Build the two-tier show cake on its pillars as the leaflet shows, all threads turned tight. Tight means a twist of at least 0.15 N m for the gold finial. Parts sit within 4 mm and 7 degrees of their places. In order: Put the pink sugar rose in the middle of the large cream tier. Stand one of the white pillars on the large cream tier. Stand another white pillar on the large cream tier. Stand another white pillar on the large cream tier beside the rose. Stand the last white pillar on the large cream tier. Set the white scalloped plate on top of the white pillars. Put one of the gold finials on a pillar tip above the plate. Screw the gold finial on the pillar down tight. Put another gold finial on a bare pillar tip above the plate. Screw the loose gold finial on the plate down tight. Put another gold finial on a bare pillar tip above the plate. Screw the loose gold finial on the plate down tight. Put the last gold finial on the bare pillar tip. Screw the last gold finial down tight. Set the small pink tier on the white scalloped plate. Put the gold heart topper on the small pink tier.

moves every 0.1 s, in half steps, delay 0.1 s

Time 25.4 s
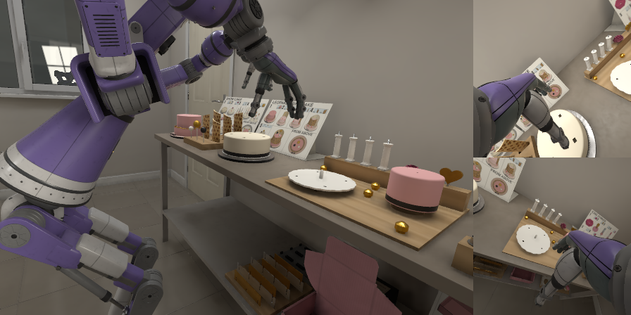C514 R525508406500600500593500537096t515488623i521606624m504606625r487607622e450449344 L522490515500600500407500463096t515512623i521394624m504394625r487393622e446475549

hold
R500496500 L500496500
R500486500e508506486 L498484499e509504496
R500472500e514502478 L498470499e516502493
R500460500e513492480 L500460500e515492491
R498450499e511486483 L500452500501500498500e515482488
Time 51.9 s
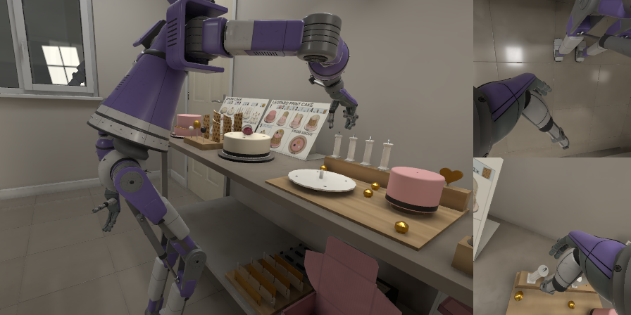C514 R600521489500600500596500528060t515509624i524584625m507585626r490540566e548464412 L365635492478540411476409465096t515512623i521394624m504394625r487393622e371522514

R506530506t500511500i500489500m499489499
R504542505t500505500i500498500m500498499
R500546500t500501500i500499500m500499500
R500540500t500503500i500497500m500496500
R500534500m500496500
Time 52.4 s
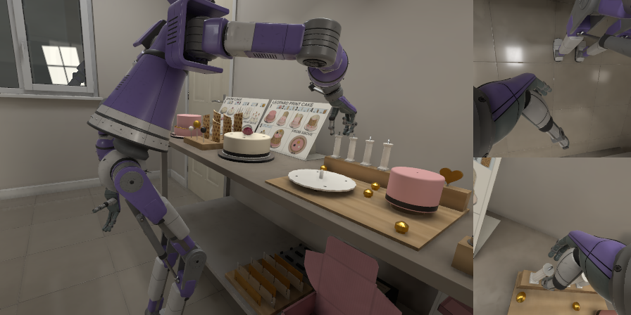C514 R601528489500600500596500528048t515516624i524579625m506579625r490540566e549467413 L365635492478540411476409466096t515512623i521394624m504394625r487393622e371522514

R499526502t500504500i500496500m500496500
R500522500t500504500
R500512500t500501500
Rt500503500i500498500m500499500
Rt500499500i500499500
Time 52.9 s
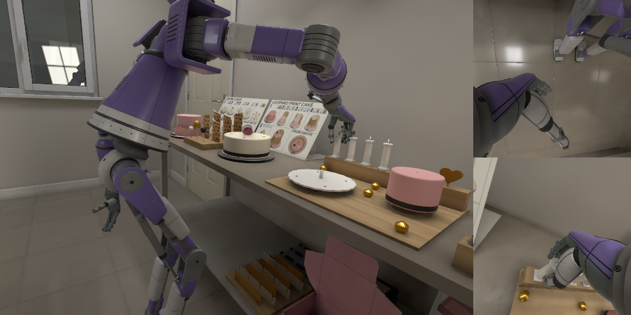C514 R601535490500600500596500528036t515522624i524573625m506573625r490540566e549469414 L365635492478540411476409465096t515512623i521394624m504394625r487393622e371522514

Ri500501500
Rt500502500i500497500m500498500
Rt500505500i500495500m500496500
Rm500496500
Rt500505500i500495500m500496500
Rt500504500i500495500m500496500
Rt500504500i500495500m500496500
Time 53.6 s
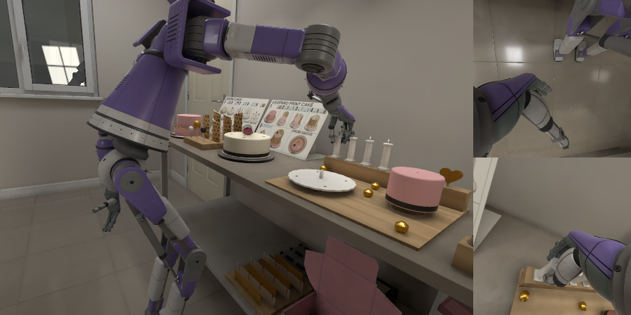C514 R601535490500600500596500528026t515527624i524566625m506568625r490540566e549469414 L365635492478540411476409465096t515512623i521394624m504394625r487393622e371522514

Rt500504500i500495500m500496500
Rt500504500i500495500m500496500
Rt500504500i500495500m500496500
Rt500502500i500494500m500496500
Rt500500499i500500499m500496501
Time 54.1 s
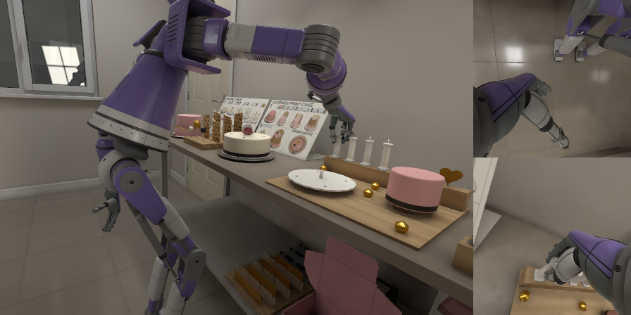C514 R601535490500600500596500528016t515531625i524560626m506563625r490540566e549469414 L365635492478540411476409465096t515512623i521394624m504394625r487393622e371522514

Rt500506499i499498499m500499500
Rt501511497i499497498m500499498r500500498
Rt501513497i499495499m500498498r500500497
R500496500t501509498
R500480500r500500497e499486497
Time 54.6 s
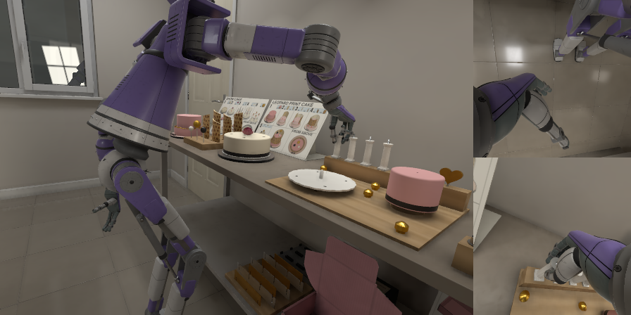C514 R601535490500600500596500528013t515533624i524559626m506562625r490541564e549469414 L365635492478540411476409465096t515512623i521394624m504394625r487393622e371522514

R500460500m500496498r500500497e499478494
R500446500
R498438499r500501497
R500422500t501509497
R500410500r500501497
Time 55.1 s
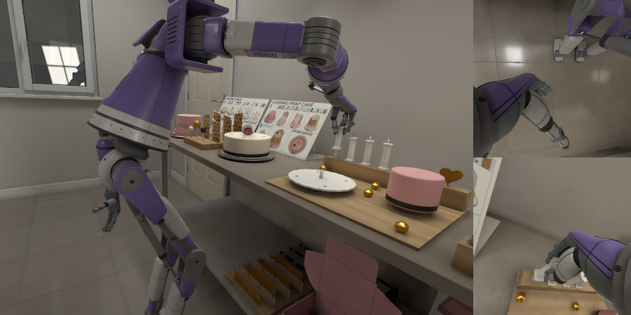C514 R601522489500600500596500528013t515532625i524559626m506562625r490541559e548464413 L365635492478540411476409465096t515512623i521394624m504394625r487393622e371522514

R499392502r500501497
R493380507500496500500e498456499
R469392528500484500500t501510497i499494498m500496498r500501498
R442412551500470500500
R421452571500458500500m499495498
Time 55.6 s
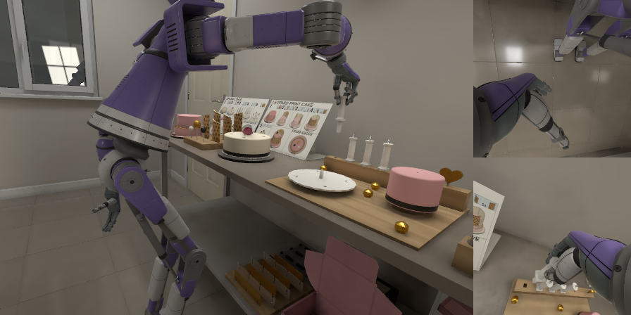C514 R598497492500600500595500533013t515532624i524559626m506562625r490542556e548456413 L365635492478540411476409465096t515512623i521394624m504394625r487393622e371522514

R408482584500450500500t502511497e510490530
R404498586499448502500e511492535
R401500587499448502500e511490542
R399500590502446501500
R401504587502448501500
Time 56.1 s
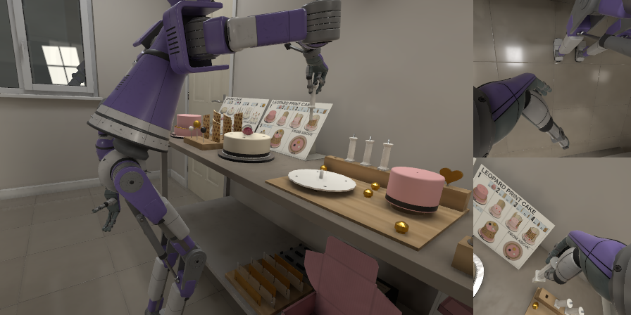C514 R574490513501600499571500570012t515533624i524559626m506562625r490543555e551452421 L365635492478540411476409465096t515512623i521394624m504394625r487393622e371522514

R400502589500446500500
R400498589500446500500e509496576
R404500586502448501500e505492576
R402500585502448501500
R401500587502448501500
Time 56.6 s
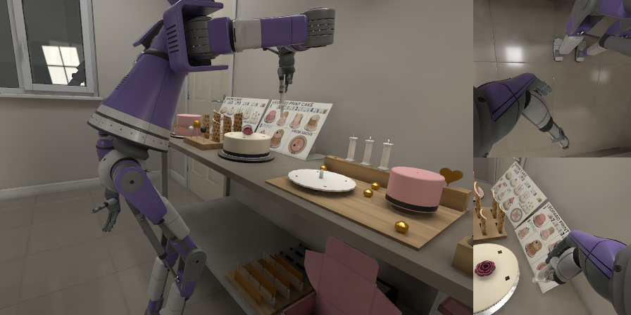C514 R548490537501600500530500595012t515533624i524559626m505562625r490543555e553451440 L365635492478540411476409466096t515512623i521394624m504394625r487393622e371522514

R401504587499448502500
R407518581500450500500
R421536571502458501500e483522581
R448562546502472501500e488532549
R473580525502484501500e494542525
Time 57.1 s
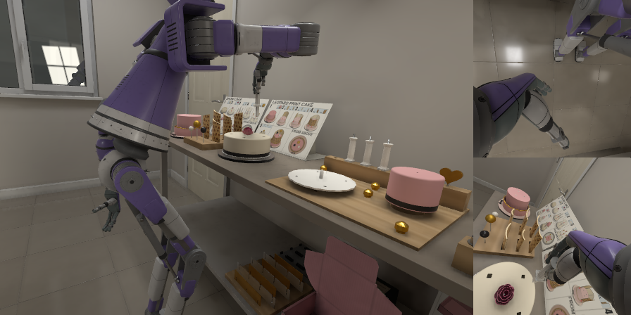C514 R523494558501600500485501599012t515533624i524559626m505562625r490543555e550455464 L365635492478540411476409466096t515512623i521394624m504394625r487393622e371522514

R492574509
R499554502
R501528498
R501510498
hold
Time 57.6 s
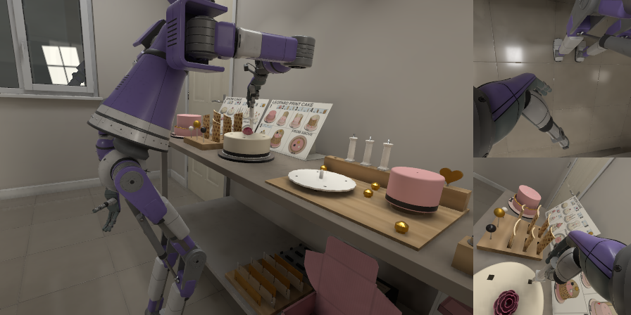C514 R520510562500600500478500597012t515533624i524559626m505562625r490543555e550463468 L365635492478540411476409465096t515512623i521394624m504394625r487393622e371522514

Ri498493497
hold
R503506499499502506500
R506510499498504511500
R506512499499504509500
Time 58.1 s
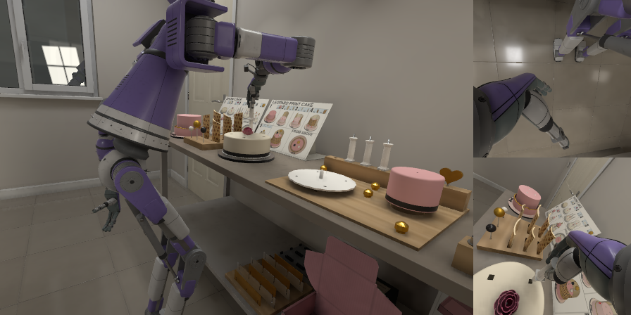C514 R520510562499600500478500598012t515533624i524558625m505562625r490543555e550464468 L365635492478540411476409465096t515512623i521394624m504394625r487393622e371522514

R503512499
R500514500
R500516500
R500522500
R500530500
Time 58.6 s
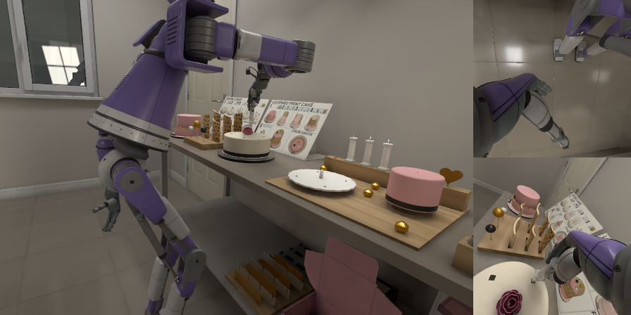C514 R520514562495600500480499598012t515533624i524558625m505562624r490543555e550466467 L365635492478540411476409465096t515512623i521394624m504394625r487393622e371522514

R498538499
R500540500
R500540500
R500532500
R498520499
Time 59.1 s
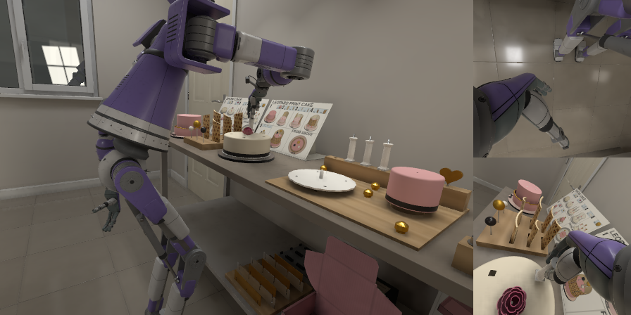C514 R520524561495600500480499598012t515533624i524558625m505562624r490543555e549473467 L365635492478540411476409465096t515512623i521394624m504394625r487393622e371522514

Re502496501
hold
hold
Rt501508498i499495499m501496499
Rt500503500i500498500m500499500
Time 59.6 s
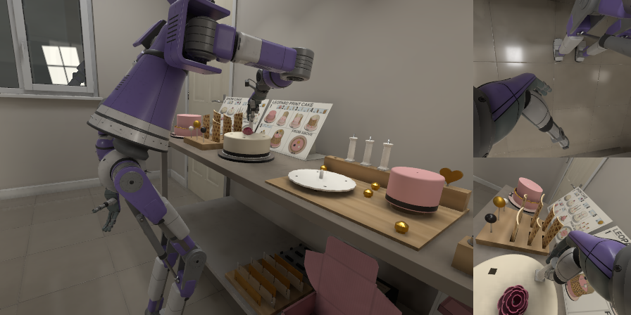C514 R520526561495600500480499598012t515533624i524558625m505562624r490543555e549472467 L365635492478540411476409465096t515512623i521394624m504394625r487393622e371522514

Rt500499500i500501500m500501500
Rt500499500
Rt500498499i500502499m500502499
Rt500498500i500502500m500503500
Rt500494500i500508500m500506500r500499502
Rt500491500i500512500m500510500r500499505
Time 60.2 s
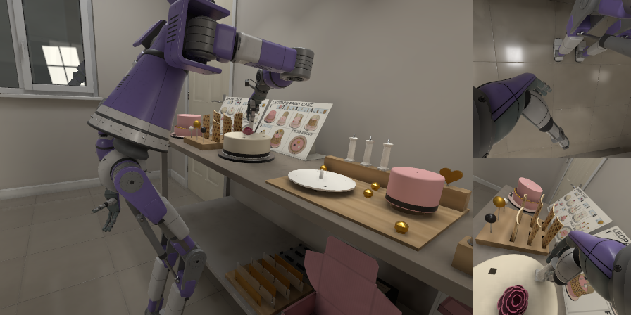C514 R520526561495600500480499598019t515530624i524562625m506565624r490543555e549472467 L365635492478540411476409465096t515512623i521394624m504394625r487393622e371522514

Rt500492500m500507500r500498508
Rr501498506
Rm501501501r500499505
Rr500500503
R500496500
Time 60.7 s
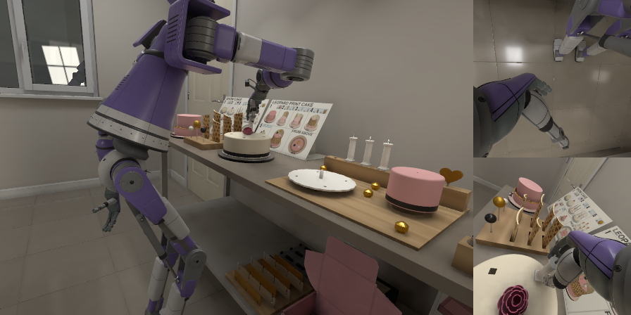C514 R520526561495600500480499598037t515521624i524573625m506573625r490540564e549472467 L365635492478540411476409465096t515512623i521394624m504394625r487393622e371522514

R500478500
R502458501
R502440501
R501434498499502502500
R517434484499508502500
